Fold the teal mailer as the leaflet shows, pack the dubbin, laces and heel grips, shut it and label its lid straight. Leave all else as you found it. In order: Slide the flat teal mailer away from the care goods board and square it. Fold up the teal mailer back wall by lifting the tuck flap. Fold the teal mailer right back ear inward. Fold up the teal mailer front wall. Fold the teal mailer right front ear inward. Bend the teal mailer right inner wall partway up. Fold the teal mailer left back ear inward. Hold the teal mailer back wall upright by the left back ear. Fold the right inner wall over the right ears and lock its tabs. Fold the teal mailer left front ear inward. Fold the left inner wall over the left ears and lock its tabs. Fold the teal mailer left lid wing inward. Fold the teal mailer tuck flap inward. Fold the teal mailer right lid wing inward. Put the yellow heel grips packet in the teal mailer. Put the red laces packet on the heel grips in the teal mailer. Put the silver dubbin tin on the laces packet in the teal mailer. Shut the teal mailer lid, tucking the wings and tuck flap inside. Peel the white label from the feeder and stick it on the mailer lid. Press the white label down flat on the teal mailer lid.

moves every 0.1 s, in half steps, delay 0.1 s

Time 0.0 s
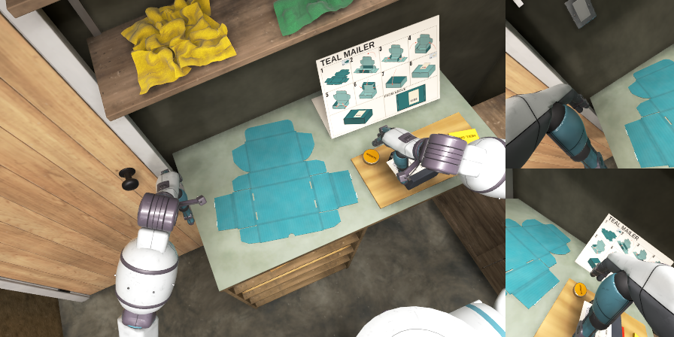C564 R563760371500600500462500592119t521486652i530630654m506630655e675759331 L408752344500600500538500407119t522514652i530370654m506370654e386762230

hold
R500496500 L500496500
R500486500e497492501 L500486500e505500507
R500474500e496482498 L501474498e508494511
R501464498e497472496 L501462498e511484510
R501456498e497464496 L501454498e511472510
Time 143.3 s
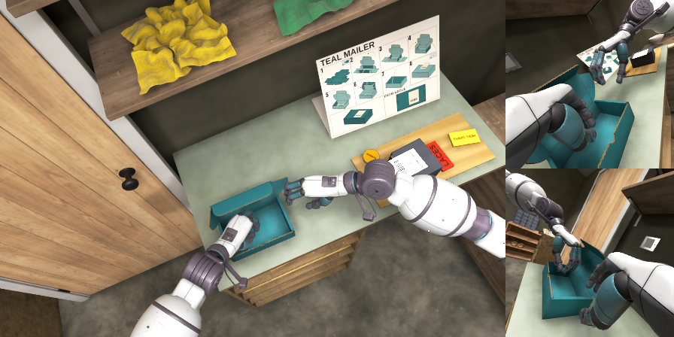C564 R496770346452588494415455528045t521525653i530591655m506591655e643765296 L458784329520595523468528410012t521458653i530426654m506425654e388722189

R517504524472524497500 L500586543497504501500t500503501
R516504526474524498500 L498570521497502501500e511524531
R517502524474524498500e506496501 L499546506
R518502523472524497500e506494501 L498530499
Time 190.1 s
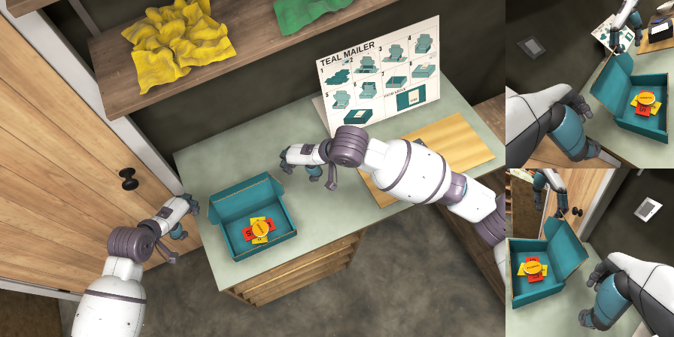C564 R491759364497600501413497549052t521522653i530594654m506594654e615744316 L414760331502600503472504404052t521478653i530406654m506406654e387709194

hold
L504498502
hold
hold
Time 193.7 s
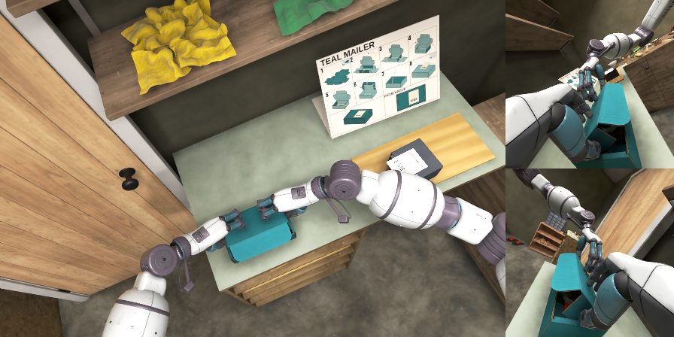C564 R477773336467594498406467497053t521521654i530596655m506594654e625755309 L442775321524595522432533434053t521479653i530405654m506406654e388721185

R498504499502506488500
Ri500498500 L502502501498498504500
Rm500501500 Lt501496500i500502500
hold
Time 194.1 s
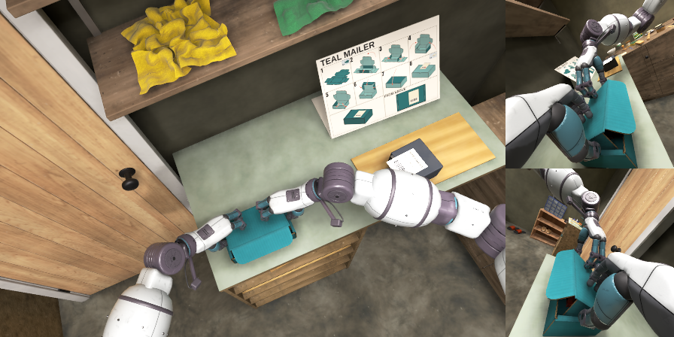C564 R477773336472596500404472499052t522522654i530595655m506594654e624752311 L442775321520596519432527432053t520479653i530405654m506406654e387719186

Ri500498500 Li500502501
R499480511 L496478512
R497438528i500497500 L489440530e500484527
R501414530497506496500t500503500i500496500m500497501 L478424547t502496500
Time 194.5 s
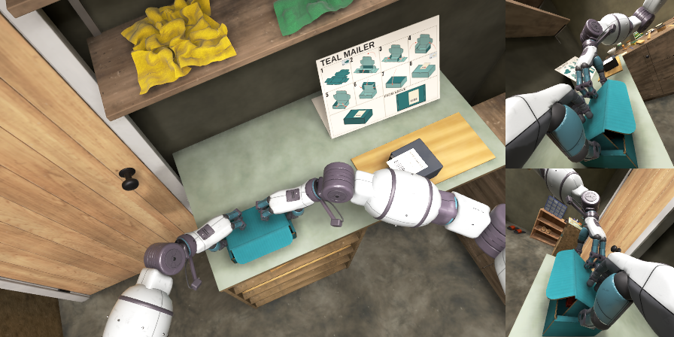C564 R477771337472596500404472499052t522522654i530595655m506595654e623750312 L442772323520596519432527432052t521478653i530407655m506406654e387718188

R512426515496520491500t500504499i500498499m500499500 L465446550i500499499
R518452496492530485500t500511498i500494499m500497499 L458476546t501499500
R516458490492532485500t501516497i500491498m500495498 L454480546t499502500
R510460489492532485500t500499500i500500501m500499500 L473488553494504504500t499499500i500503500m500503500
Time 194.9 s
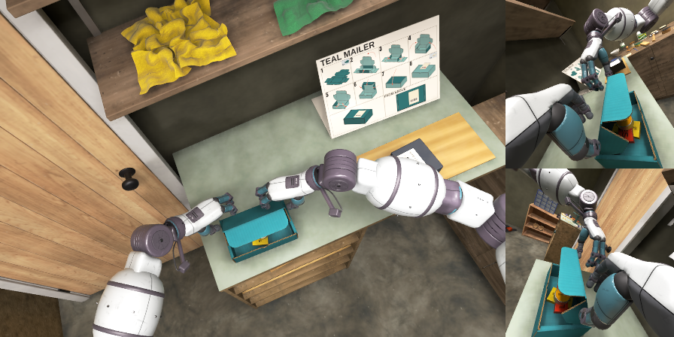C564 R480756339480598499403480517037t522532652i530587654m506591653e623742316 L434761334520596519432527432049t522476653i530406654m506406654e389718197

R506472488490532484500i500503501m500500501 L506510562483512511500t499497500i500502500m500501500e523500600
R499478484490532484500t499491502 L539524568475520518500t500492499i500504500m500502500e535494628
R490486479490532484500 L549534566471522521500t499500500i500501500m500502500e544492633
R478488473492532485500 L548536556470520523500t500502500
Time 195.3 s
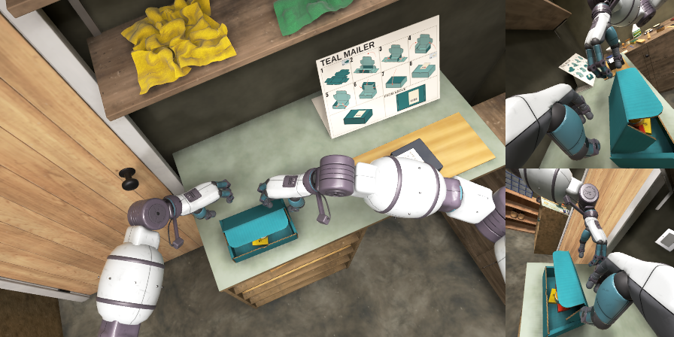C564 R480752336489599496407491537044t521526653i530590655m506591654e618737319 L437764344513599505424514437042t522471653i530409654m506408654e395718220

R466492466493532483500 L541540543470520523500
R460490468493532483500 L535550529475518518500
R458490476492532485500 L529568517481514515500
R458496485492534485500e424472508 L523590503486508509500e530524538
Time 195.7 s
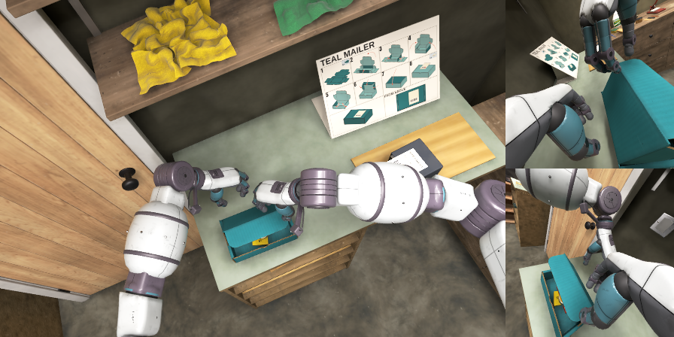C564 R474750330499600492418504557045t521525653i530590655m506591654e604733321 L444774351499599485416491447045t521474653i530410654m506410654e405718239

R458496490492532485500 L521602490493504505500e516532513
R458494494493532483500 L513586484
R458498494493532483500 L507548490
R456494498492532485500e420464497 L501508498
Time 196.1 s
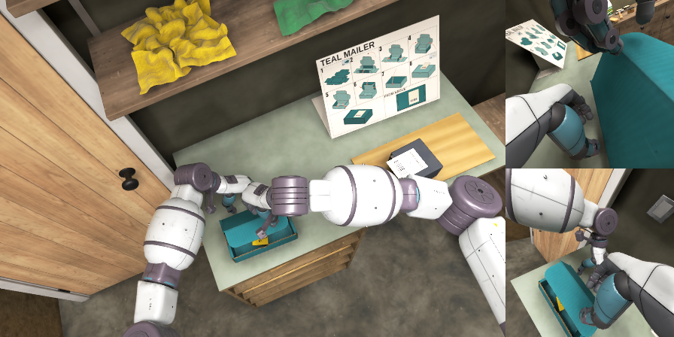C564 R466749328507599485435516574045t521525653i530590655m506591654e588728322 L448792349495598480415486450045t521475653i530410654m506410654e408724241

R455498499492532485500e427448498 L500498500500500500500
R464500504495526488500e444448500
R480500503
R496500503499504497500
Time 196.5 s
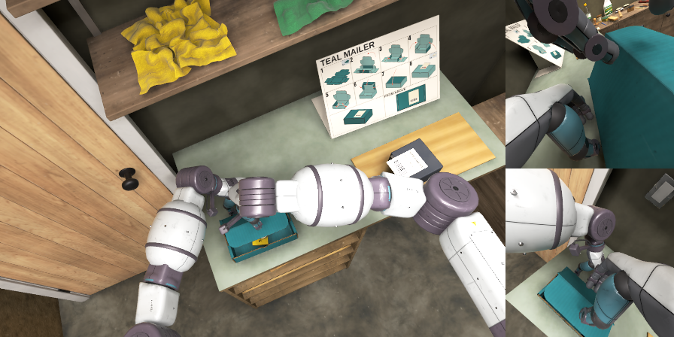C564 R458749328513597478453526584045t521525653i530590655m506591654e576719321 L447792349495598480415486450045t521475653i530410654m506410654e408724241

R503500499500500500500
hold
hold
hold
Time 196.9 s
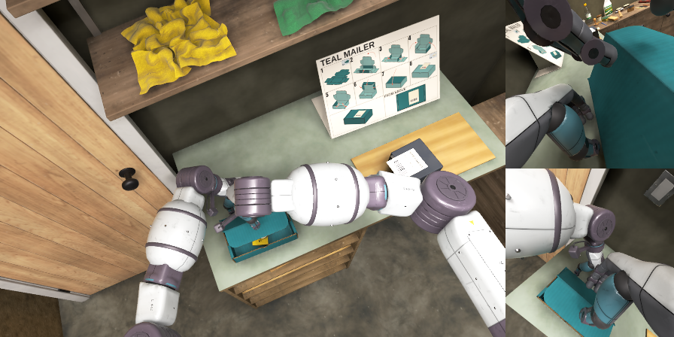C564 R459749328513597477453526584045t521525653i530590655m506591654e576719321 L448792349495598480415486450045t521475653i530410654m506410654e408724241

R499498502 L501498498
L503498499
hold
hold
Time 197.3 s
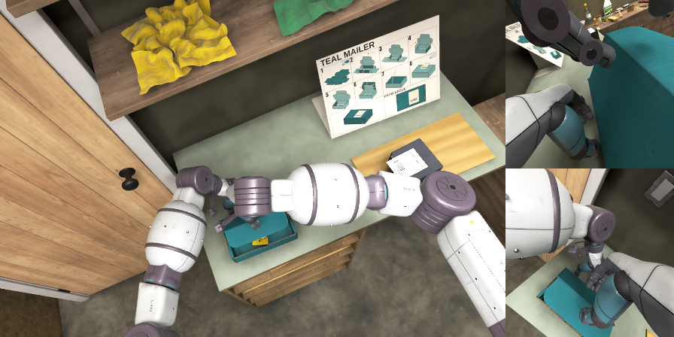C564 R458748328513597478453526584045t521525653i530590655m506591654e576719321 L448791349495598480415486450045t521475653i530410654m506410654e408724241

hold
R505516487504502502500 L507500495
R510532476507504504500 L514500491
R515544472514504507500 L513500493
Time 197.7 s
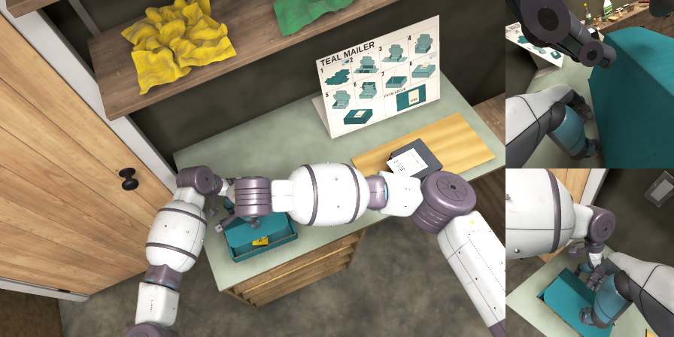C564 R459750326512597479453524585045t521525653i530590655m506591654e578721321 L449792349495598480415486450045t521475653i530410654m506410654e407724240

R513540475521502511500
R511538479528502515500 L500500500
R507538481532500516500e536524500
R506538485533500519500e536524500
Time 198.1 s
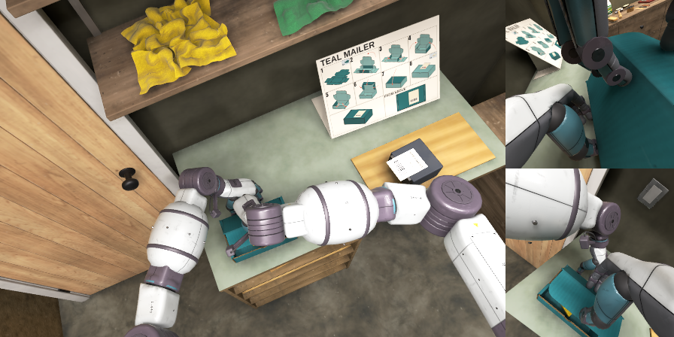C564 R461759322501600498454503589045t521525654i530590655m506591654e585727321 L450792348495598480415486450045t521475653i530410654m506410654e407724240

R505536487531500518500e530524498 L500500500
R505538491530500516500
R503540495527500514500
R501542498521500511500
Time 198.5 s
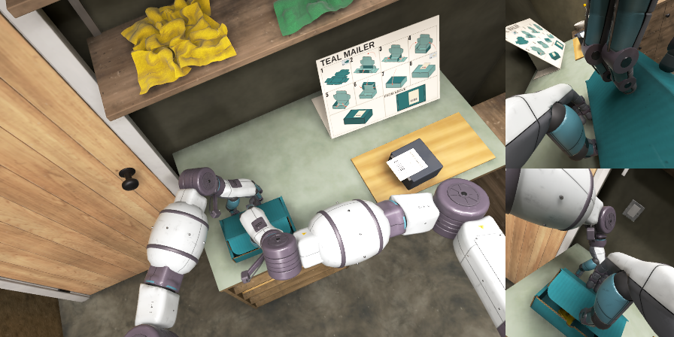C564 R461765321491598517454481587046t521524654i530590655m506591654e590733320 L450791348495598480415486450045t521475653i530410654m506410654e407724240

R502538501514500507500t501502499
R501526503509500505500
Rt501503499
R498506504t501504499
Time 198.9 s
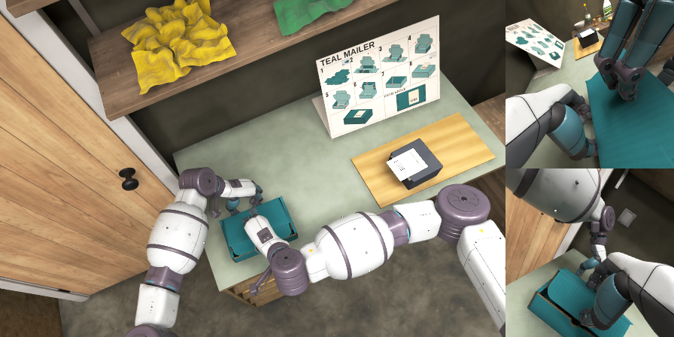C564 R462771320486595526455470584048t521523653i530591655m506591654e592736319 L450791348495598480415486450045t521475653i530410654m506410654e407724240

Rt501505500
Ri501501500
Rt501506500
R498508508
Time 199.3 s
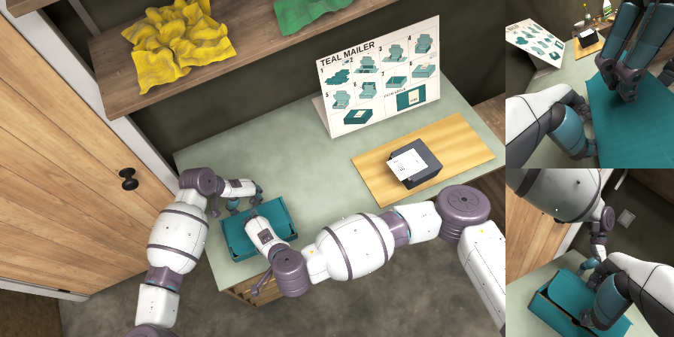C564 R462771320486595526455470584047t521523653i530591654m506591654e592736319 L450791348495598480415486450045t521475653i530410654m506410654e407724240

R496514516t501506499
R496520516504500502500e504502500
R499524506514500507500i499500500m500499500
R502524496518500509500t501506500 Lt501501500
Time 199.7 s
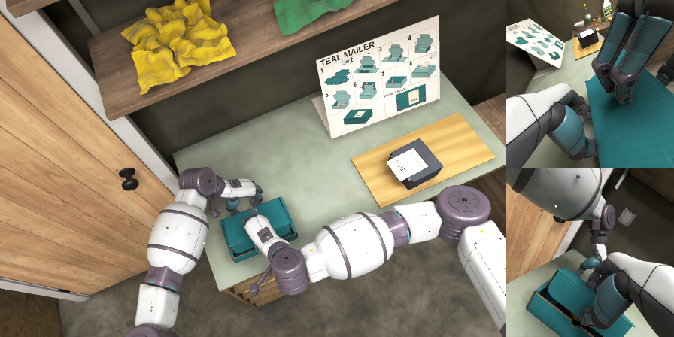C564 R461773322483594530456465583046t522525653i530591654m506592655e593737319 L450791348495598480415486450045t521475653i530410654m506410654e407724240

R504522493512500506500i499499500
R502514496m501498500
hold
hold
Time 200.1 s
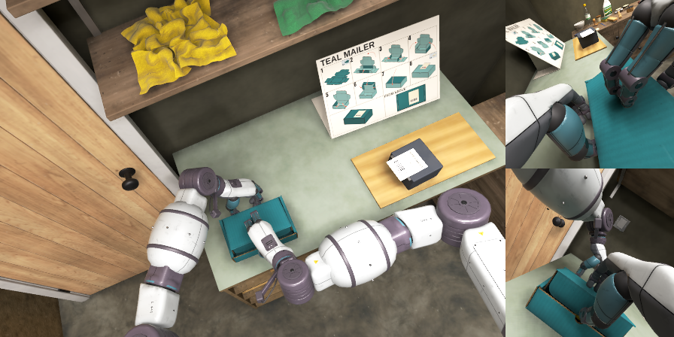C564 R462775321480591536457459581046t522526653i530592655m506593655e594740318 L450791348495598480414486450045t521475653i530410654m506410654e407724240

R502506492497500496500t500504499i500497500m501496499
R506506480494500495500
R507508474489500495500m500494499e496500500 Lt501500500
R506510476486500493500i500496500
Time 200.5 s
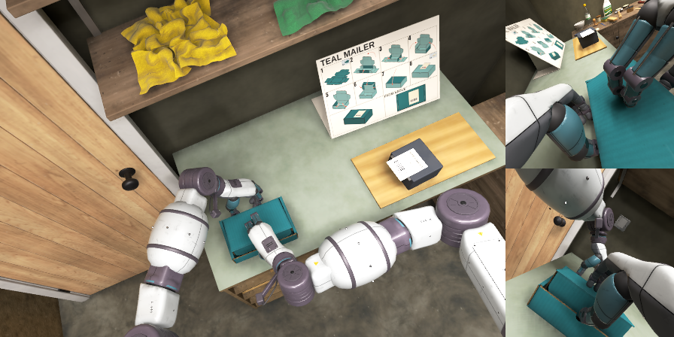C564 R462776318482592534456461581046t522526653i530592655m506594655e594740318 L450792348495598480415486450046t522475653i530410654m506410654e407724240

R504516484486500493500m500494499 Lt500499500
R503524490486500493500t500500501m500494499
R502530496486500493500t500497501i500501500
R500528500488500494500m500496499
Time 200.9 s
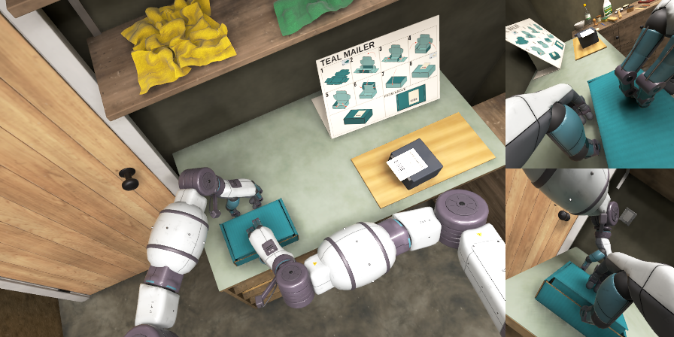C564 R463779315486596525455471584040t522529653i530589655m506590654e593742317 L450792348495598480415486450045t522475653i530410654m506410654e407724240

R499518502t500497500
Ri500501500m500499500
Ri500501500
Ri500501500m500499500
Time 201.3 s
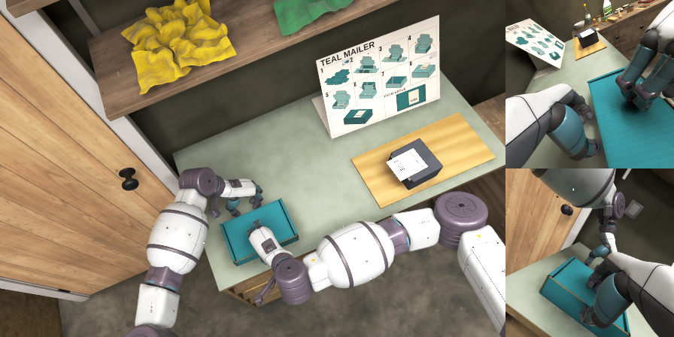C564 R463781315488597522454474585044t521525653i530590655m506589654e593742317 L450791348495598480415486450045t522475653i530410654m506410654e407724240

hold
Re502526488
Rm500500501e502554474
Re503572463
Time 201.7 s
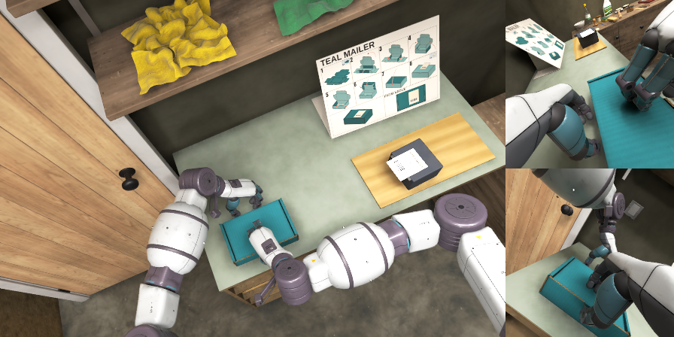C564 R463781315488597522454475585044t521525653i530591655m506589654e593747315 L450791348495598480415486450045t522475653i530410654m506410654e407724240

Re501574458
Rm500501501e499572454
Re498572452
Re494570450
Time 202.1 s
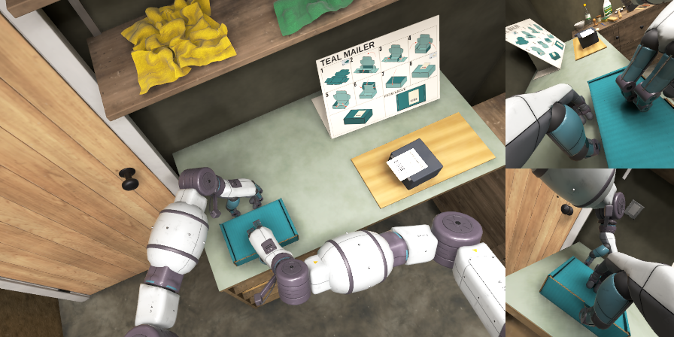C564 R463781315488597522454475585044t521525653i530591655m506589654e593761306 L450791348495598480415486450045t522475653i530410654m506410654e407724240

R497508501m500501502e493568447
Re490566445
Rm500502502e489564443
Re488562440
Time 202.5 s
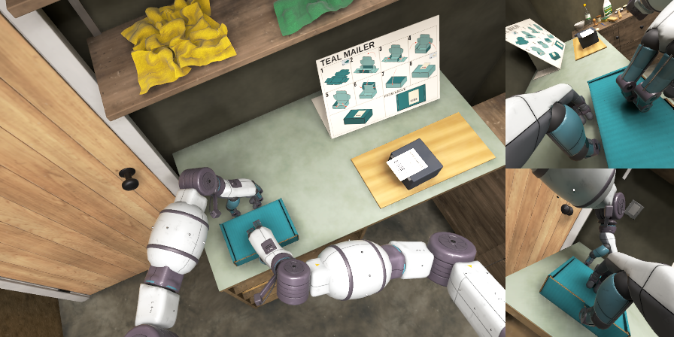C564 R463781315488597522454475585045t521525653i530591655m506589654e591774296 L450791348495598480415486450045t522475653i530410654m506410654e407724240

R499510502e489550447
Rm500503502e493530470
hold
hold
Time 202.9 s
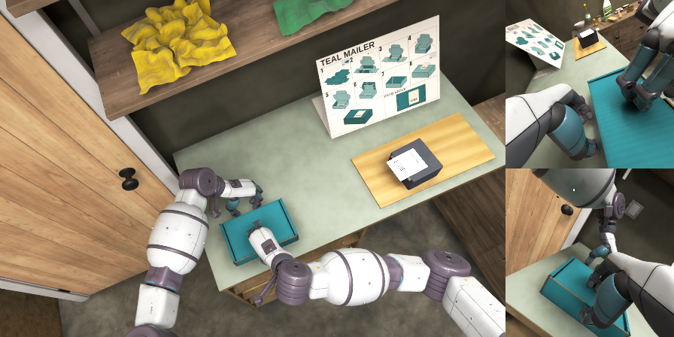C564 R463781314488597522454475585045t521525653i530591655m505590654e589780289 L450791348495598480415486450045t522475653i530410654m506410654e407724240

Rm501503501
hold
R502500501500500500500t500503500i500498500m501499501 L498494504t499498500i500502500m500501500
R511464488508502506500t500506500i500494500m500495501 L501466512t499495500i500505500m500505500
R523430481515506514500i500491500 L502436519t500492500i500508500m500508500
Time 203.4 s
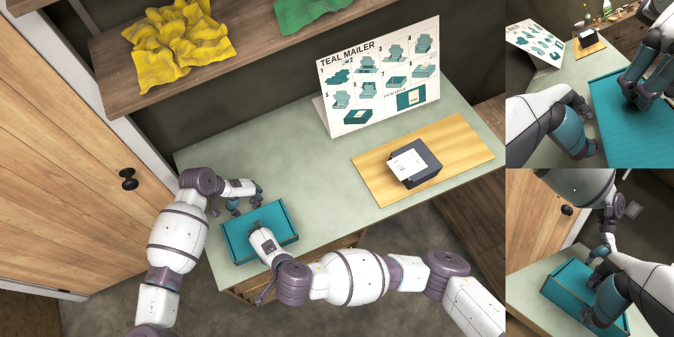C564 R464780314487596524455472585041t522528653i530589655m506589655e590780289 L450789349495598480415486450041t521473653i530412654m506411654e407723240

R543430486523510521500t500505500i500495500m500493499e536502500 L507416517t500496500i500505500m500504500e501462516
R561456504527512523500t500504500i500494500m500494499e564508499 L510414512t500496500i500505500m500504500e498460512
R578480527526512520500t500504500e594510497 L510414503t500497500i500503500m500504500e495462506
R592488545524512519500t500501500i500498500m500499500e613506495 L509424496501500498500t500496500i500503500e491470495
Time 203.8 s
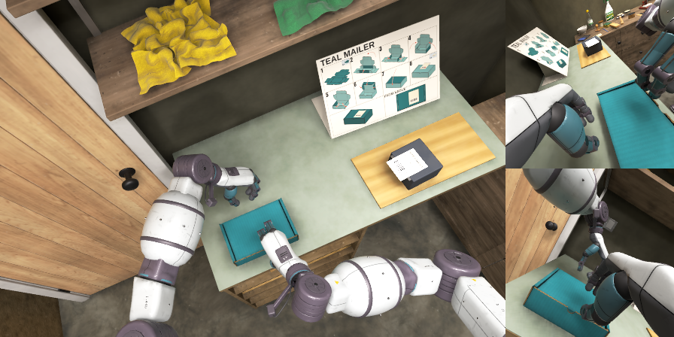C564 R475768314475588541467453582027t522533653i530581655m506581654e601782289 L451772351495598481415486450029t521467653i530418655m506417654e407716243

R599492553522510518500t500507499i500495499m500498500e624500492 L514450491509500491500t500495499i500503499m500501500e484490478
R600496550520510517500t499500500i500499500m500501500e626498486 L520482488516502481500t500499500i500501500m500501500e479516462
R599498549521512515500t500504499i500497499m500499500e617498482 L523498487521502477500t500498500i500501500
R596498545522516514500t500499500i500502500e603496474 L522498489523502478500t500494498i500504499m500503499
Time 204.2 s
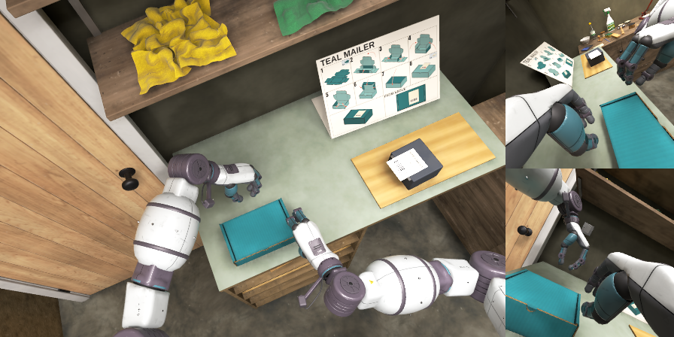C564 R494766325469577556480437575023t521536653i530578654m506581654e626781286 L455765350505599490413499450024t522464653i530420654m506420654e403717236

R592502540520524510500e575504471 L524500488523502478500t500501500i500499500m500500501
R589506537519530507500e551508470 L524498488523502478500m500499500
R588510534520536506500e538512470 L522500489521502477500t500504501i500497501
R592508536521536504500e535510471 L519500489519502481500
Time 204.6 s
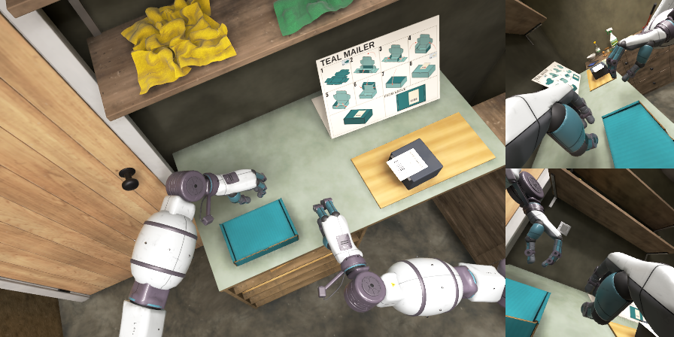C564 R513766334476567571497427568023t522536653i530580654m506580654e639782281 L461764348519598506414520453024t521464653i530420654m506420654e400723227

R593512537519538503500m500501500e535508471 L513502493514502487500
R597514539519538503500e534506473
R595516538518538505500e531504475
R596518536518536505500e530504477
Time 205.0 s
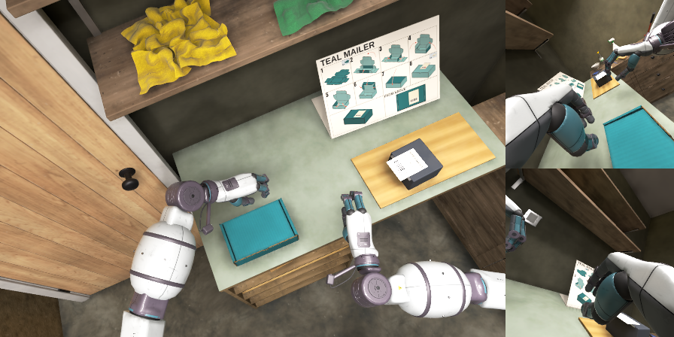C564 R536769342495555583518419555024t522536653i530580654m506581654e647783275 L463764347525596511415528455024t522464653i530420655m506419654e399726224

R592520536519536503500e522504480
R585518535519538503500e512510477
R579520534521538504500e496530460
R574520531520538506500e479548440
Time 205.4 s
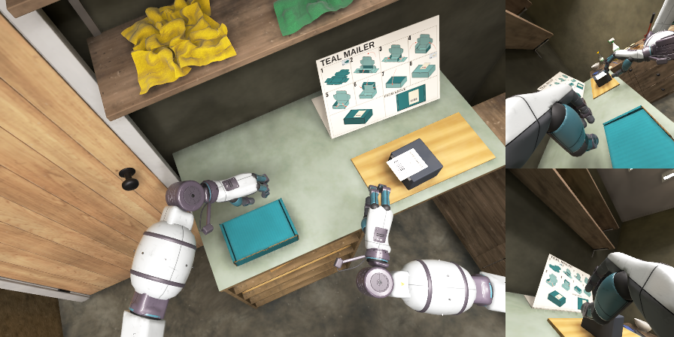C564 R554771349514544589532413538024t522536653i530580654m506581654e650785270 L463764347525596511415528455024t522464653i530420655m506419654e399726224

R566524529518538505500e464560430
R555520533518536505500e452552440
R547530549512526502500e466530469
R540530561507516499500
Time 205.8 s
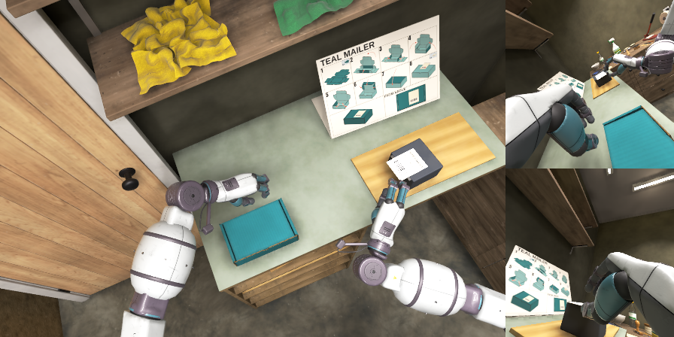C564 R566776357532535588541411521024t522536653i530580654m506581654e644795259 L463764347525596511415528455024t522464653i530420655m506419654e399726224

R526520545
R509508518 L502500501
R500502500
hold
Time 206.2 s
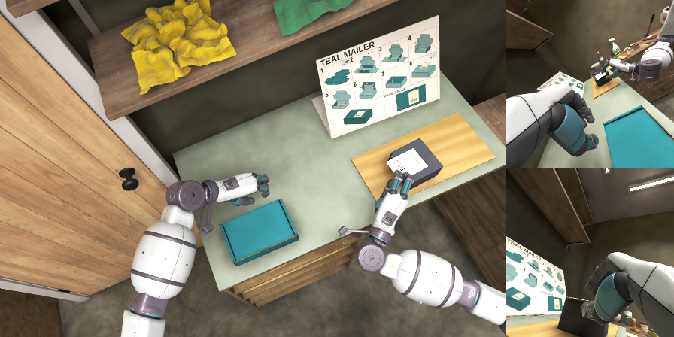C564 R568778361533535588540411520024t522536653i530580654m506581654e644794260 L463764347525596511415528455024t522464653i530420655m506419654e399726224

hold
hold
R503502511
R507500517
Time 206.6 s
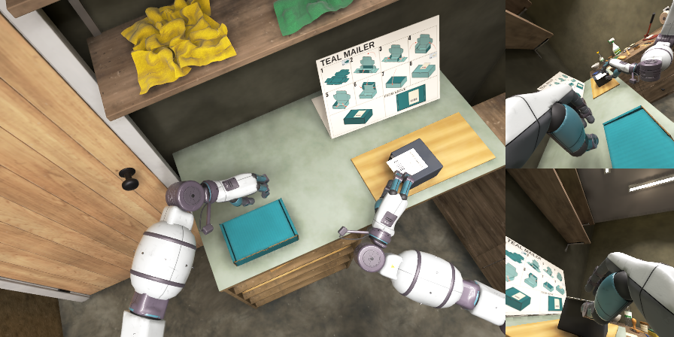C564 R568778363533535588540411520024t522536653i530580654m506581654e644794260 L463764347525596511415528455024t522464653i530420655m506419654e399726224

R510500523
R511500522
R511500522
R510498521t500501500i500499500m500499500
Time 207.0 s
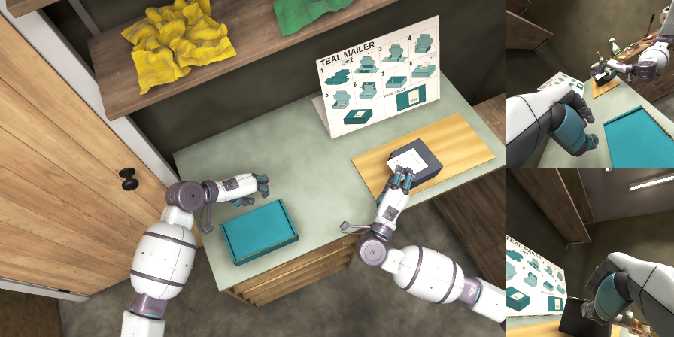C564 R570778366533535588540411520024t522536653i530580654m506581654e644793261 L463764347525596511415528455024t522464653i530420655m506419654e399726224

R506498514t500504500i500496500m500495500
R502496505
Rt500504500i500496500m500495500
R500496500t500503500i500496500m500495500
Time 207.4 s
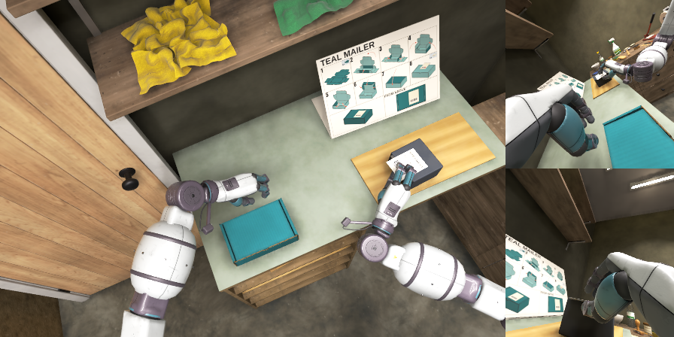C564 R571777368533535588540411520015t522540653i530576654m506575654e645793262 L463764347525596511415528455024t522464653i530420655m506419654e399726224

R500496500t500503500i500496500m500495500
R500496500t500503500i500496500m500495500
R500498500t499503500i500496500m500495500
R500498500t499504500i500496500m500495500
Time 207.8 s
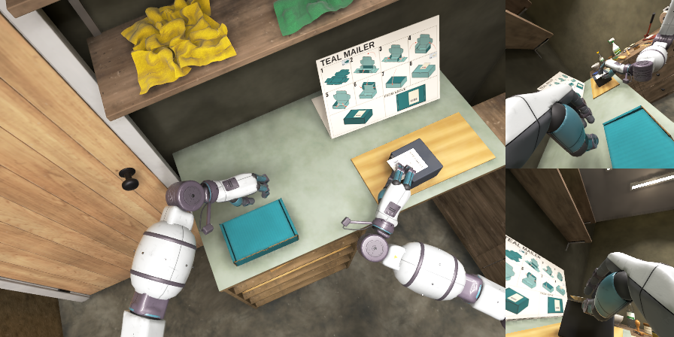C564 R571777368533535588540411520007t522543653i530571654m506570655e645793262 L463764347525596511415528455024t522464653i530420655m506419654e399726224

R500490500i500495500m500495500
R500478500t500504500i500495500m500496500
R500466500t500504500i500495500e503492513
R498458499t500504500e503490515
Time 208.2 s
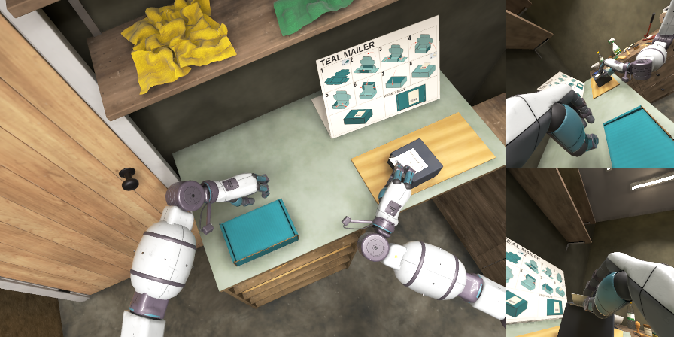C564 R571771368533535588540411520000t521547653i530566655m506565655e645792263 L463764347525596511415528455024t522464653i530420655m506419654e399726224

R497450496t500505500i500499500e501490516
R497444492t501503499i500498499m500498499e497492514
R497440489t501506497i500495498m500497498e497492514
R497442489502500501500t501508497i500492497m500496498e496494516
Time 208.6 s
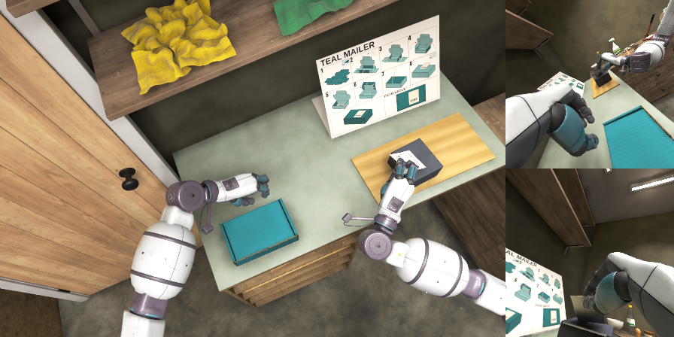C564 R570760367533535588541411520000t521548653i530565655m506564654e645790266 L463764347525596511415528455024t522464653i530420655m506419654e399726224

R496462494t501509497i500494498e496496512
hold
R500498500
hold
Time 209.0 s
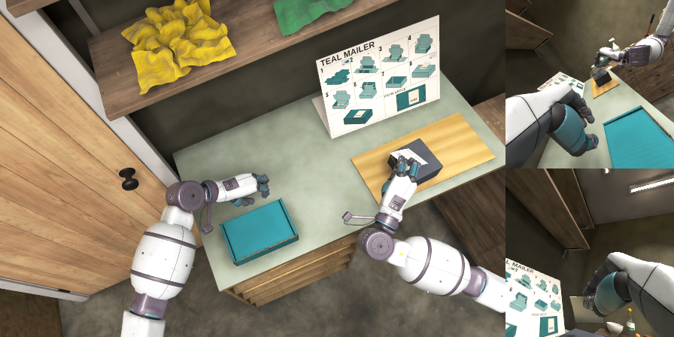C564 R570757366533535588541411520000t521548653i530564654m506564654e645790267 L463764347525596511415528455024t522464653i530420655m506419654e399726224

hold
hold
R465500475499486502500
R429500450500472504500e500508487
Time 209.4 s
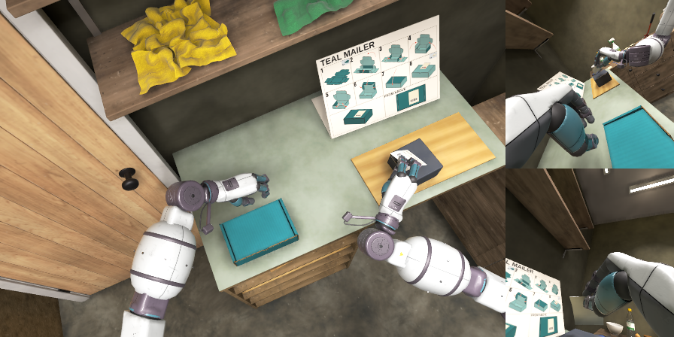C564 R566757363528535589540411523000t521548653i530564654m506564654e645790267 L463764348525596511415527455024t522464653i530420655m506419654e399726224

R407500436500462504500e499508484
R406498438502462505500e499506488
R406500443502460505500e498506490
R407502445502460505500e498504495
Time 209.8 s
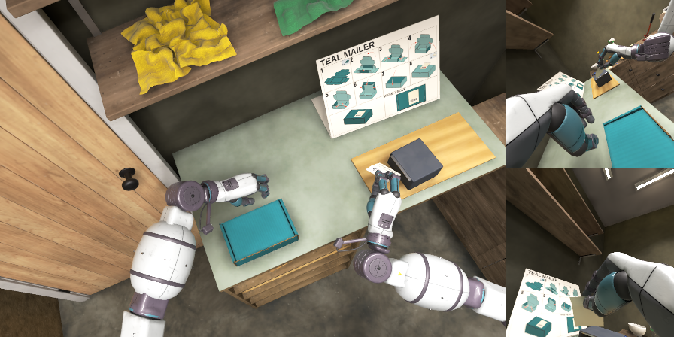C564 R546757351502535594536412532000t521548653i530564654m506564654e644792264 L463764347525596511415528455024t522464653i530420655m506419654e399726224

R405502449501458507500e498502499
R405500449501458507500e496500503
R403500452500458504500e496498507
R404500455500458504500e495494511
